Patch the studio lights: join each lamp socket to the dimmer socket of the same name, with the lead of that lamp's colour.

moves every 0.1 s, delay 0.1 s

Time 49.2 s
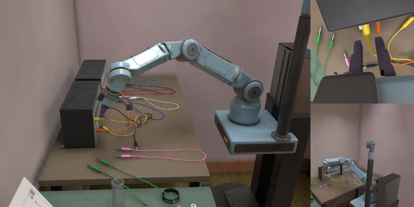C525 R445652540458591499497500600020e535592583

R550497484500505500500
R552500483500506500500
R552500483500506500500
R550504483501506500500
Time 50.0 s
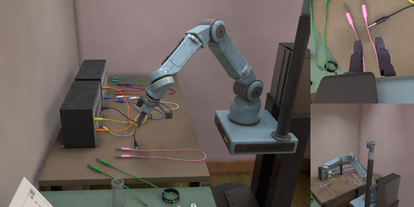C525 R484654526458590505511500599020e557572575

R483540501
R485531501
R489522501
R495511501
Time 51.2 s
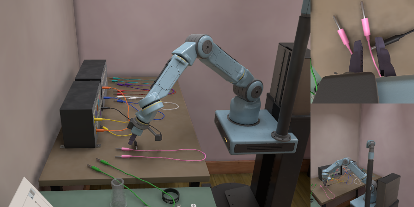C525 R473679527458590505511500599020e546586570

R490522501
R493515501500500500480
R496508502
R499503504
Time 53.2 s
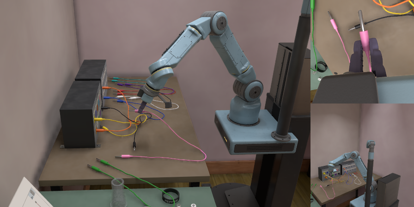C525 R483649546457590503508500600011e561565587

R487501551500498500500
R488500551
R488500551500499500500e499497531
R488500551500498500500
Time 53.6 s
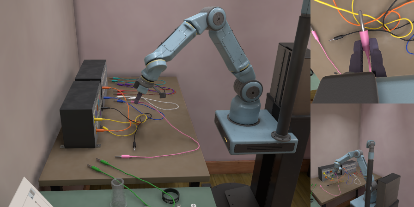C525 R477649571457590502506500600011e562562603

R487500552500498500500
R488500551500498500500
R487500552
R487500552500499500500
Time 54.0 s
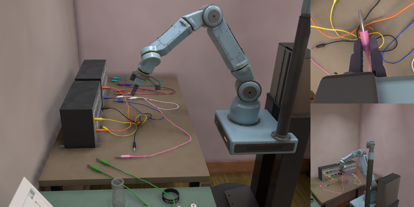C525 R473649591458591501503500600011e561562612

R487500551500498500500
R487500552500498500500
R488500551500498500500
R488500550
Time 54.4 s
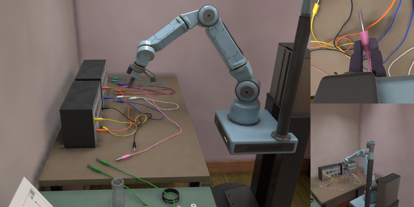C525 R467649617458591500500500600011e560565628

R487500552500499500500e496513535
R487500552500498500500e496515535
R488500552
R488500550500498500500
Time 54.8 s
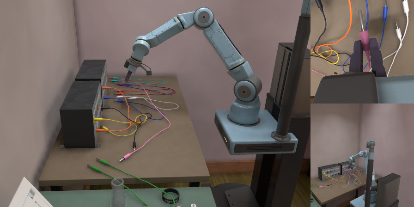C525 R462649637458591499498500600011e559570640

R487501550500498500500
R486503550500498500500
R485507545
R484518530
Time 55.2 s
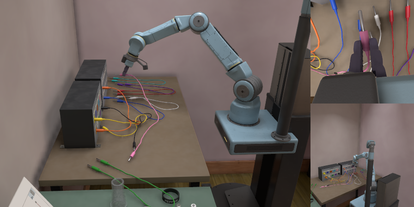C525 R457650659458591498495500600011e556578652

R484528514
R484532503
R485532500
R485532499
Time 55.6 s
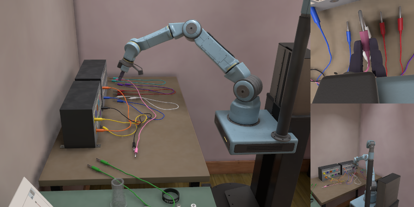C525 R449664665459591498495500600011e547591657

R486531498
R488527499
R491520500
R495510500
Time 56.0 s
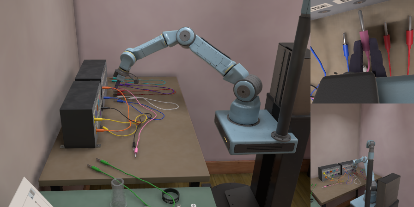C525 R444675664458591498495500600011e541599657

hold
hold
R501500500500499500500
hold
R498500500
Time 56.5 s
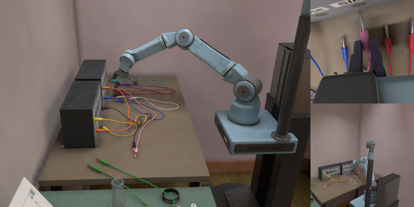C525 R443676664458591498495500600011e540600657

R495500500
R493500500
R492500499
R490500499
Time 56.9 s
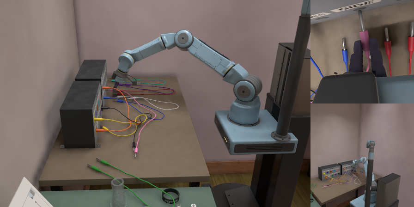C525 R441676665458591498495500600011e538602656

R486501499
R485500499
R482500498
R481500498
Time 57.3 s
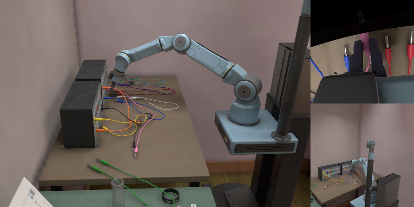C525 R438676664460592498495500600011e535606655

R481500498
R486500498
hold
R487501498500499504500
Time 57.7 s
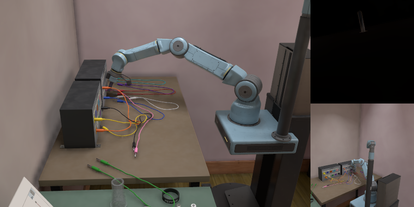C525 R435676664461592498495500600011e532610652

hold
hold
R484501498
R482501498
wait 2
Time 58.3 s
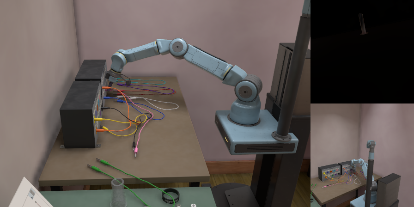C525 R433676664461592497495501600013e531612652

hold
R493501498
R498501499500499504510
R499501499500499503508e506496508
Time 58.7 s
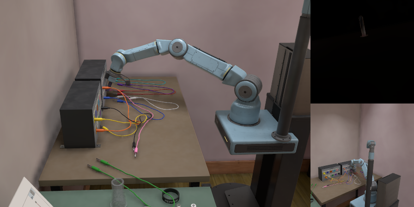C525 R433676664461592498495500600011e531611652

R501501500e503499506
hold
R501500499
R508500499
